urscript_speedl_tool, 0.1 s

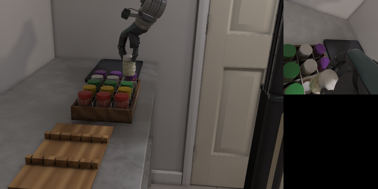R -39 277 1119, -1 100 0, -65 0 76, 40, tips 15 19 124, 24 73 125, 7 74 125, -10 43 56, -22 42 51. Base. Camera 446, 1 36 93, 100 -3 0

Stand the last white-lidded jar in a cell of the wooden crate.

speedl(in_tool([-0.009, 0.017, 0.103, 0.00, 0.00, 0.00]), a=5)
rq_move(188)
set_thumb([0.000, 0.000, 0.000])
set_index([0.000, 0.000, 0.000])
set_middle([0.000, 0.000, 0.000])
set_ring([0.000, 0.000, 0.000])
set_little([0.000, 0.000, 0.000])
set_base([0.000, 0.000, 0.00])
